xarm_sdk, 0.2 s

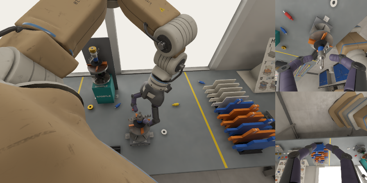R 352 -299 312, 18 18 -97, -71 70 0, 24, tips 0 -21 146, 0 20 147. L 234 231 177, -42 5 -91, -11 -99 0, 40, tips 0 29 130, 0 -28 131. Base. Head 48 50. Camera 69 56 610, 43 48 -77, 74 -67 0
right.set_servo_cartesian([352.2, -298.9, 311.8, -179.9, 14.8, -134.6])
right.set_gripper_position(164)
right.move_thumb(0.0, -20.8, 145.8)
right.move_index(0.0, 20.1, 146.7)
left.set_servo_cartesian([234.4, 231.4, 176.8, -180.0, 25.1, -6.6])
left.set_gripper_position(271)
left.move_thumb(0.0, 28.8, 130.1)
left.move_index(0.0, -28.0, 130.6)
base.move(0.0, 0.0, 0.0)
head.move(48.0, 50.0)

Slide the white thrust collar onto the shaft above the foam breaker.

right.set_servo_cartesian([351.9, -299.1, 312.0, -179.8, 14.7, -134.6])
right.move_thumb(0.0, -21.5, 145.8)
right.move_index(0.0, 20.2, 146.6)
left.set_servo_cartesian([258.1, 228.1, 195.6, -179.9, 22.6, -4.0])
left.set_gripper_position(261)
left.move_thumb(0.0, 27.8, 130.1)
left.move_index(0.0, -28.2, 130.5)
